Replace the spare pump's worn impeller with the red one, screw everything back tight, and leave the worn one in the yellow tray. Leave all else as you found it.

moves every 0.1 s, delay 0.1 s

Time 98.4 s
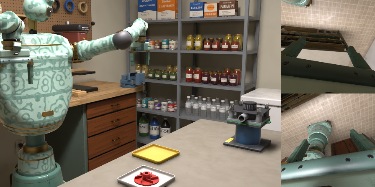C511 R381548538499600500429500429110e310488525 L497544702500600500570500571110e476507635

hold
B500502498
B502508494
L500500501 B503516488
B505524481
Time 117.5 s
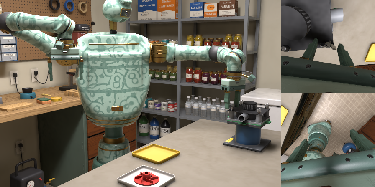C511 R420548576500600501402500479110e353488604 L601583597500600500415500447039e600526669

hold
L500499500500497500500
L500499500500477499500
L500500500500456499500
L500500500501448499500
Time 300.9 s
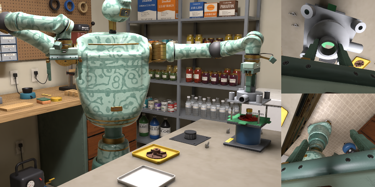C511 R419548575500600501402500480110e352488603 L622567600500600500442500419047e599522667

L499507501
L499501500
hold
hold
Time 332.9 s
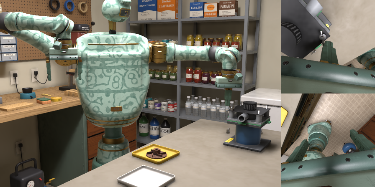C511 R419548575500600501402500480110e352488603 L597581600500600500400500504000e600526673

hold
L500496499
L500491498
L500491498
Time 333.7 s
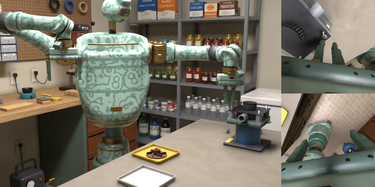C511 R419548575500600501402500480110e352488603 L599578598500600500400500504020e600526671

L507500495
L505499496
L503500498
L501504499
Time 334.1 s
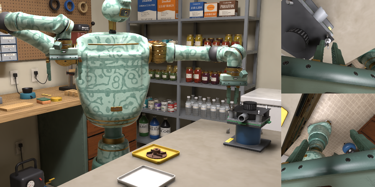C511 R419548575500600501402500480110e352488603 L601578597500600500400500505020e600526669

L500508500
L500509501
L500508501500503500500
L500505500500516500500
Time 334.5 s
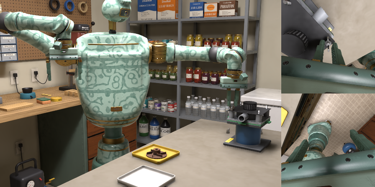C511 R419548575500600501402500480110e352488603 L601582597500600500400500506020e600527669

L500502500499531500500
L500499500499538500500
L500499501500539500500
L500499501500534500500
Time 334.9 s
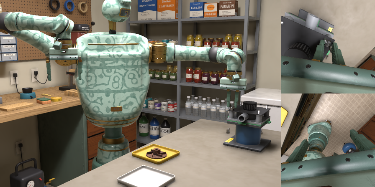C511 R419548575500600501402500480110e352488603 L601582596500600500417500555020e600527669

L501499501500529500500
L501499501499527500500
L501499501499527500500e501494500
L501499501500527500500
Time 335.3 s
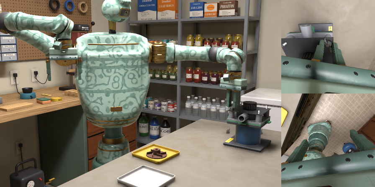C511 R419548575500600501402500480110e352488603 L601582597500600499447500585021e600526669

L501499501500526500500
L501499500500527500500
L501499500500526500500
L501499500500520500500
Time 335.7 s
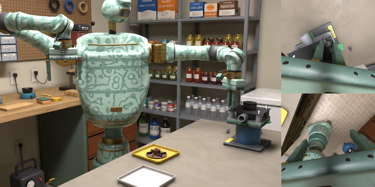C511 R419548575500600501402500480110e352488603 L601582597500600500483500598021e600525669

L501499500500513500500
L501499500499510500500
L500500500500499500500
hold
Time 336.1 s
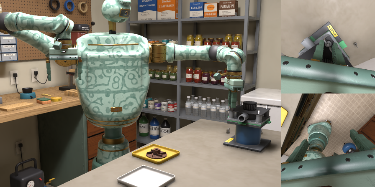C511 R419548575500600501402500480110e352488603 L601582597500600500492500600021e600525669

hold
hold
hold
L500500500500501500506
hold
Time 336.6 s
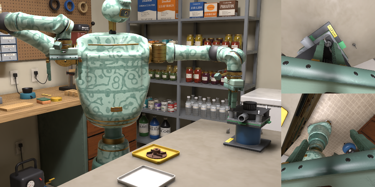C511 R419548575500600501402500480110e352488603 L601582597500600500491500600027e600525669

L500499501
L500493501
L500486501500499500527
L506479505500491500500
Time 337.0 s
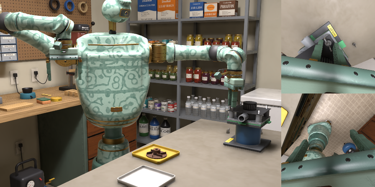C511 R419548575500600501402500480110e352488603 L601580597500600500491500600054e600525669

L515474512500480500500
L525476520500467500500
L533481526500457500500
L536489529501452500500
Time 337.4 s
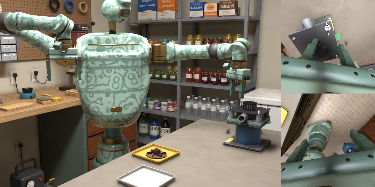C511 R419548575500600501402500480110e352488603 L611570605499600499447500585054e600523676

L536495529501451499500
L536500529501451499500
L537504529501451500500
L538510529500451500500
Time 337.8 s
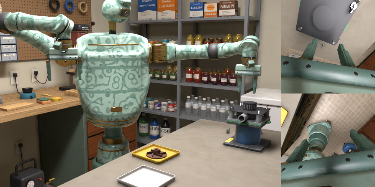C511 R419548575500600501402500480110e352488603 L627570617499600500404499527054e599524683

L537516529501451499500
L536524529501452499500
L534532527501455499500
L530540524501460499500
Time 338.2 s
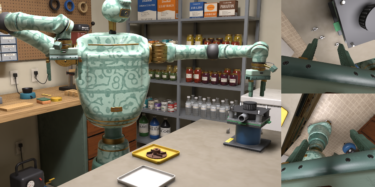C511 R419548575500600501402500480110e352488603 L643580629499600500410499456054e599524686

L525546520500467499500
L519551515500475499500
L514554510500481499500
L509554506500488499500
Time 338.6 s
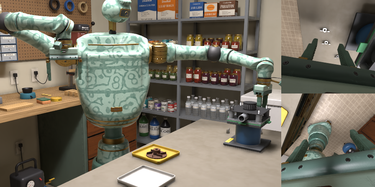C511 R419548575500600501402500480110e352488603 L652602636499600500435499424054e600528682

L505550503500494499500
L501539501e499510483
L499526500
L500513499499501499500
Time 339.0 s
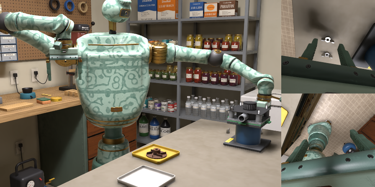C511 R419548575500600501402500480110e352488603 L653618637499600500440500420054e599532674

hold
hold
L499500500
hold
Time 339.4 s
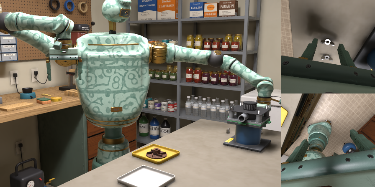C511 R419548575500600501402500480110e352488603 L653620637500600500440500420054e599533674

hold
L499504501
L498510502
L498513502
L500513502
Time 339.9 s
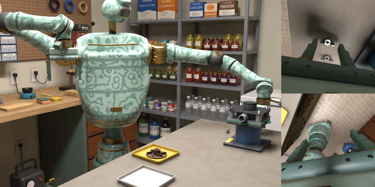C511 R419548575500600501402500480110e352488603 L653623638500600500440500420054e599534673

L500509501
L500504500
L499501500
hold
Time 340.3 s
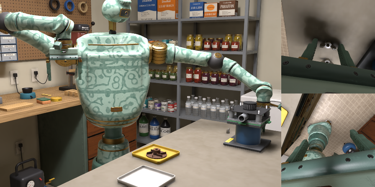C511 R419548575500600501402500480110e352488603 L653626638500600500440500420054e599536671

hold
L500500500500500499479
hold
hold
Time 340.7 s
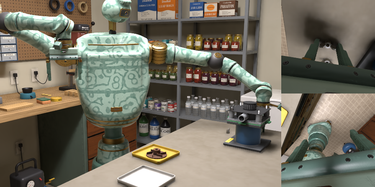C511 R419548575500600501402500480110e352488603 L652627638500600500440500420039e599536672

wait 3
L500491501
L500481500
L499467499500499501500
L498456497
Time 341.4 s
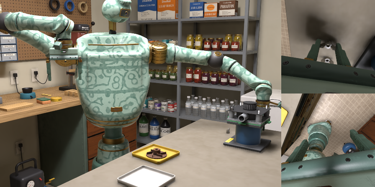C511 R419548575499600501402500480110e352488603 L653621638501600500440500420039e600532676

L497448493501497501500
L496444488501496501500
L495444481500494501500
L493446476500491500500
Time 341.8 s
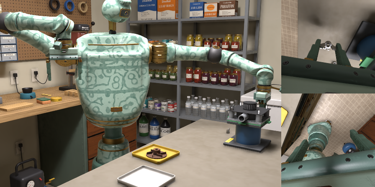C511 R419548575499600501402500480110e352488603 L652598634500600500443500418039e600526682

L491450468501489500500
L490455462501488501500
L489461456501486501500
L487469453500484500500e499489462
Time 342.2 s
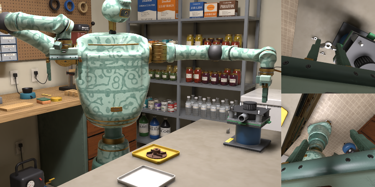C511 R419548575499600501402500480110e352488603 L648578620500600500458500409039e600524671

L488483456500484500500
L490494463500487500500
L494506478500493500500
L498512493
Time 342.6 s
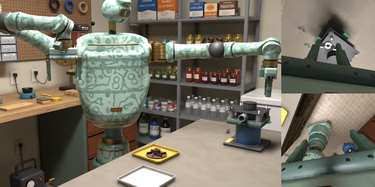C511 R419548575499600501402500480110e352488603 L643572602500600500478500402039e598522658

L500509500
hold
hold
hold
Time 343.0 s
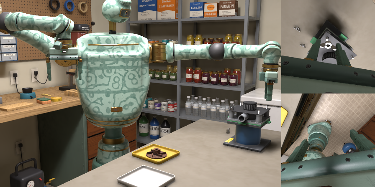C511 R419548575500600501402500480110e352488603 L643575602500600500479500402039e598523658

L500500501
hold
L500501502
L499503502
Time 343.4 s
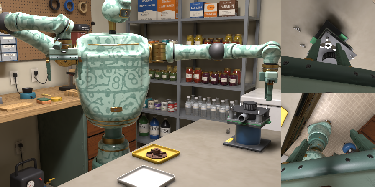C511 R419548575500600501402500480110e352488603 L643575602500600500479500402039e598523659

L499504502
L499505502
L499505502
L500505501
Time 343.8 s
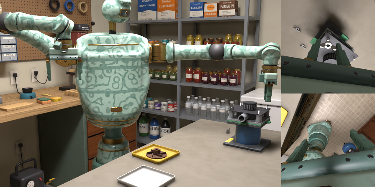C511 R419548575500600501402500480110e352488603 L643577603500600500479500402039e598524660

L500505500
L500505500
L500505501
L500505501
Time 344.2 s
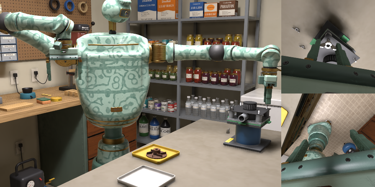C511 R419548575500600501402500480110e352488603 L643580603500600500479500402039e598524660

L500505500
L500505500
L499505501
L499505501
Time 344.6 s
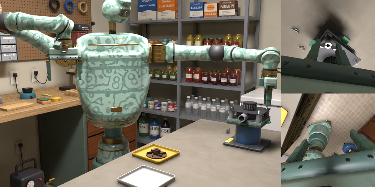C511 R419548575500600501402500480110e352488603 L643582603500600500479500402039e598525660

L500505500
L500504501
L500503501
L501500500
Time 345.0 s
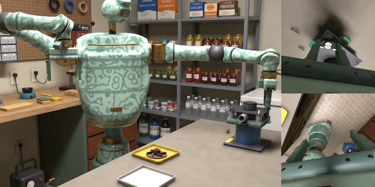C511 R419548575500600501402500480110e352488603 L643583603500600500478500402039e598526660

L500500501
hold
hold
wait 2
L500500501500519500500
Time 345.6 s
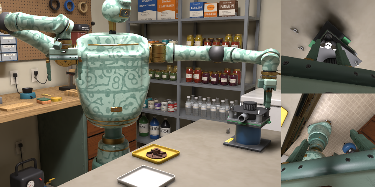C511 R419548575500600501402500480110e352488603 L643583603500600500479500402039e598526660

L500501501500538500500
L500501501500545500500
L500501501499547500500
L500501501499546500500
